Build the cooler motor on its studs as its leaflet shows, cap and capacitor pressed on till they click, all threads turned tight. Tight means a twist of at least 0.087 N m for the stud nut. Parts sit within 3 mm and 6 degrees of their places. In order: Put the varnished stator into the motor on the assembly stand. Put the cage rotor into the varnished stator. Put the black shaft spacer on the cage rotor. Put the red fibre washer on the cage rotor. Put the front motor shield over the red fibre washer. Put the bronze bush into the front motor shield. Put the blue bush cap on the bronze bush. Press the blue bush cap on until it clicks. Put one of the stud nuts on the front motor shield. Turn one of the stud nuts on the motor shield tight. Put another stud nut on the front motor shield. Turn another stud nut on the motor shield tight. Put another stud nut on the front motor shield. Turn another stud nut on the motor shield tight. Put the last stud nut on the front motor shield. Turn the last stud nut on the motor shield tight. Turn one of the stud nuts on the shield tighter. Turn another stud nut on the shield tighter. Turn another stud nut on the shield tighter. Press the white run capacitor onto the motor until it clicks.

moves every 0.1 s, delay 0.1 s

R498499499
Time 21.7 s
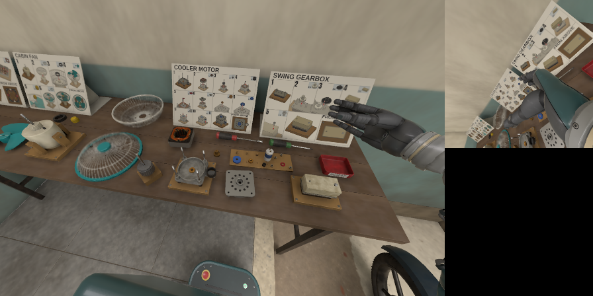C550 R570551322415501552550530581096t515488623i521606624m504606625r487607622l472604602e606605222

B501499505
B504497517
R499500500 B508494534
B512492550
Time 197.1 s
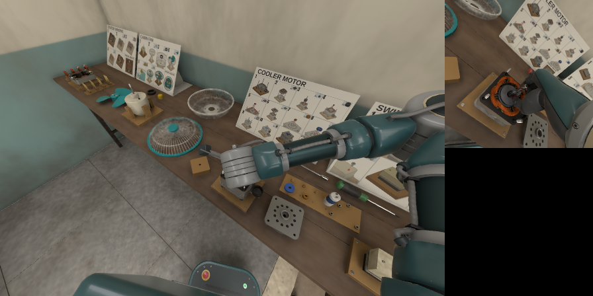C550 R521610316502600503549496587000t516538622i516557624m507545563r490543556l478542551e586539292

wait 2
R499499499
R499498499
R499497499
R499496499t500500501i500499500
R499495499t500498501i500501500m500499502r500500502l500499501
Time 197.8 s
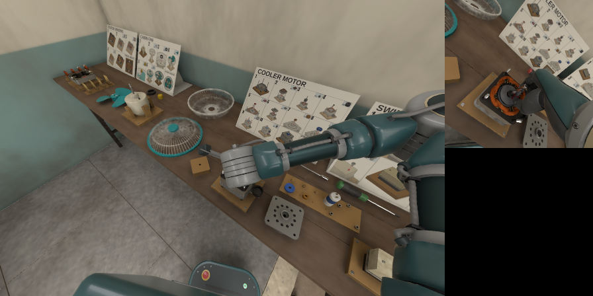C550 R521609316502600503549497587000t516538622i516557624m507545563r490543556l478542551e586539292

R499495500m500499503r500499503l501499502
R499495500t500501500i500500501m500499504l501499503
R499495499i500498500e502493498
R499496499t500502501i500500501m499500509r500498507l500499507
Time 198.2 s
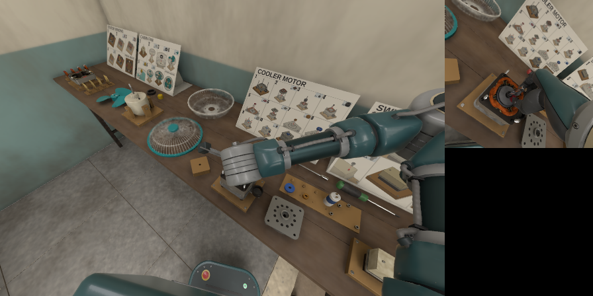C550 R521607316502600503549496587000t516537623i516558624m507544566r490542559l479540553e587538292

Ri500498501
Rt499502501i500498501
R499499499t499504500i500495500
Ri501495500
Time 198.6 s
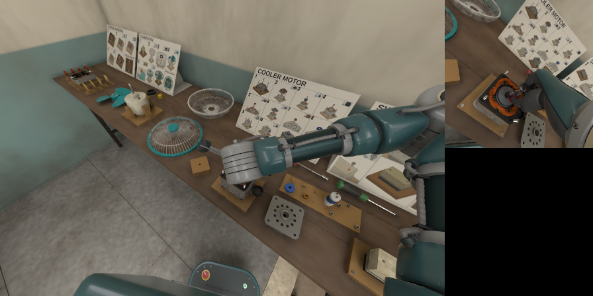C550 R521606316502600503549496587000t516539624i516557626m506544574r490540565l479539559e586536291

Rt501505498i501494498m500500499r500501500l500500499
Rt501510497i502489496m500500497r500500497l500500497
Rt501509497i501491497l501500497
Rt501505499i501495499m500500497r500500497
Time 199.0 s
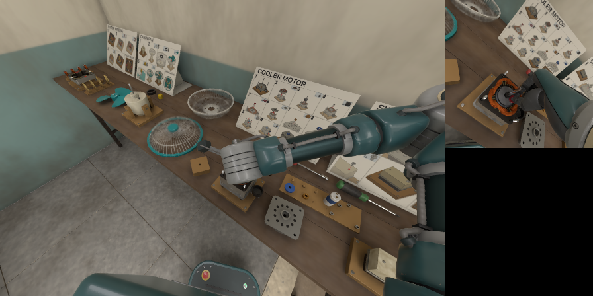C550 R521606316502600503549496587000t515541624i517552626m506544574r490540566l478539559e586536291

Rt501504499m500500497r500500497l501500498
Ri501495498m501500497r500501498l500500498
Rl500501498
hold
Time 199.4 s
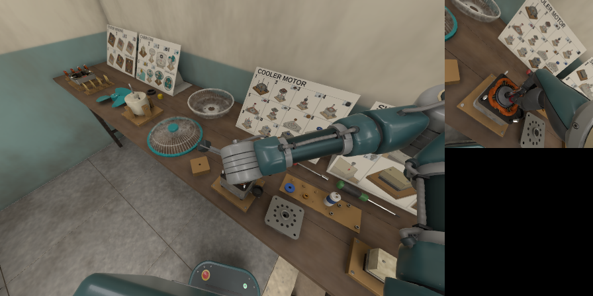C550 R521606316502600503549496587000t515541625i517552626m506544569r490540561l479540556e586536291

Rm500500499
R499499499i501496499
R499496499
R499494499
